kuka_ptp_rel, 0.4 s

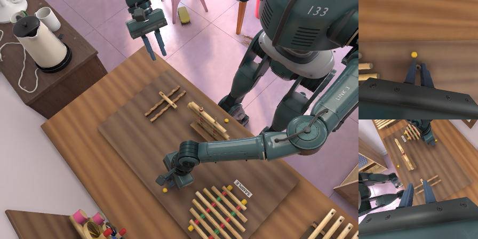R joints 101 74 -85 113 -63 73 -33, 428 -237 1115, 18 54 -82, 95 -31 1, 25. L joints 78 5 -98 48 -108 53 36, 662 24 863, 42 -12 -90, -26 -96 0, 13. Torso joints 421. Base. Camera 679 217 1721, -21 -36 -91, -72 68 -10

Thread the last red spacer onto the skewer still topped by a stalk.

R: PTP_REL {A1 -0.17, A2 0.08, A3 -0.09, A4 0.06, A5 -0.09, A6 -0.19, A7 -0.12}
L: PTP_REL {A1 6.70, A2 8.48, A3 -0.58, A4 21.04, A5 -2.23, A6 6.95, A7 11.88}
L: GRIP(0.1)
SET_torso({t1 1.5})
